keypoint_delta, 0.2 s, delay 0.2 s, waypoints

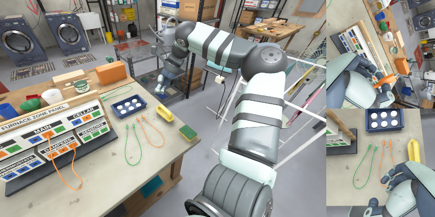R -37 340 444, -45 57 -69, -12 72 68, 20, tips 13 17 91, 14 62 92, 5 37 62, -8 34 55. L -442 79 89, 29 -8 95, 61 -75 -25, 4, tips 16 -26 91, 15 -47 92, 5 -38 53, -8 -36 48. Base. Head -43 43. Camera 686, 0 69 73, 100 0 0

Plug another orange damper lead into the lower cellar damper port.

R491498494499497498499504505t500500500i500500500m501500500r500500500 L489503494496503501502497499t500495498i501505497m500500500r500500499 B542618406 E501500
